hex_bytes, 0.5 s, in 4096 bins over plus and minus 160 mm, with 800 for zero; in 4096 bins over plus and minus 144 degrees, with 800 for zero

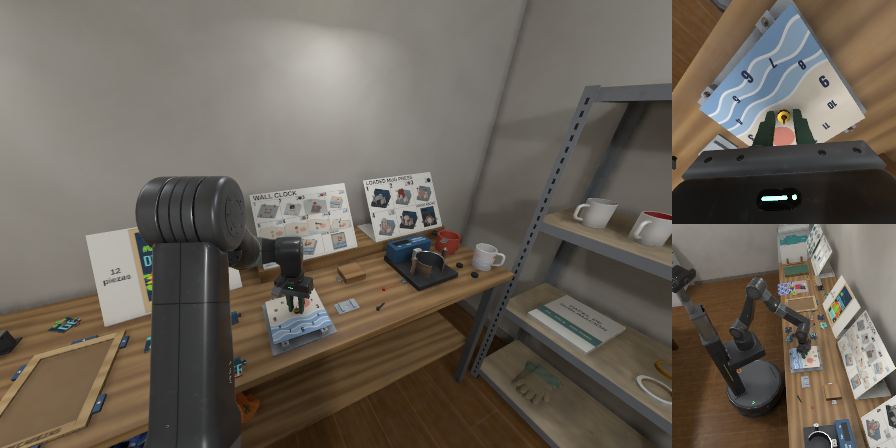R -130 584 570, 0 100 0, -97 0 24, 25. Base. Camera 633, 0 44 90, 100 0 0

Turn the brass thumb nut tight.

8037FD80280180291AE0F800800800
